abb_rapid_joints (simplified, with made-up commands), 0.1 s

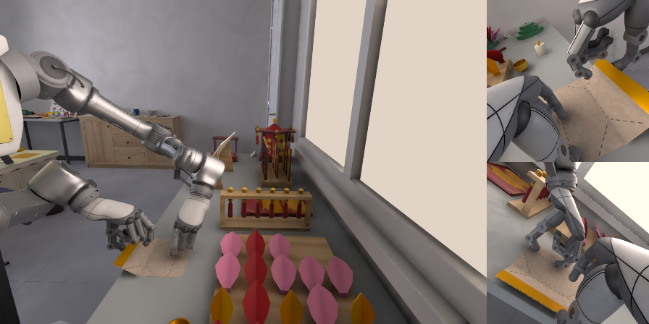R joints 69 11 -110 117 8 -97 121, 425 137 39, 22 6 -97, 94 25 22, 28, tips 14 19 123, 17 80 124, 7 47 80, -11 44 72. L joints 26 51 -38 108 87 -68 -29, 498 209 4, -27 -8 -96, -27 96 -1, 26, tips 15 -21 122, 17 -80 123, 7 -47 80, -11 -43 71. Torso joints 716. Base. Camera 833 -303 412, -28 92 -27, 96 29 2
T_ROB_R: MoveAbsJ [68.5,10.7,-110.4,117.0,7.7,-96.5,120.7], v10, fine, tool0;
T_ROB_R: g_MoveTo 28.4;
T_ROB_R: Set_thumb [14.5,19.2,122.6];
T_ROB_R: Set_index [16.6,80.5,123.7];
T_ROB_R: Set_middle [6.6,47.0,80.2];
T_ROB_R: Set_ring [-10.8,43.5,71.9];
T_ROB_L: MoveAbsJ [25.5,51.1,-38.2,108.2,87.4,-67.5,-29.3], v10, fine, tool0;
T_ROB_L: g_MoveTo 26.0;
T_ROB_L: Set_thumb [14.9,-21.4,121.9];
T_ROB_L: Set_index [16.6,-80.2,123.4];
T_ROB_L: Set_middle [6.8,-46.8,80.4];
T_ROB_L: Set_ring [-10.6,-43.4,71.3];
Set_torso [716.5];
Set_base [0.0,0.0,0.0];

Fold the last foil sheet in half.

T_ROB_R: MoveAbsJ [68.5,10.4,-110.8,117.8,6.2,-98.6,120.9], v80, fine, tool0;
T_ROB_R: g_MoveTo 24.7;
T_ROB_R: Set_thumb [15.5,23.2,121.5];
T_ROB_R: Set_index [16.6,80.2,123.4];
T_ROB_R: Set_middle [6.6,47.0,79.5];
T_ROB_R: Set_ring [-10.8,44.3,71.3];
T_ROB_L: MoveAbsJ [25.3,51.0,-38.3,108.1,87.4,-67.4,-29.6], v20, fine, tool0;
T_ROB_L: g_MoveTo 26.7;
T_ROB_L: Set_thumb [14.9,-20.3,123.8];
T_ROB_L: Set_index [16.2,-81.0,123.5];
T_ROB_L: Set_middle [6.8,-47.0,80.7];
T_ROB_L: Set_ring [-10.6,-43.5,71.8];
Set_base [0.0,0.1,0.0];
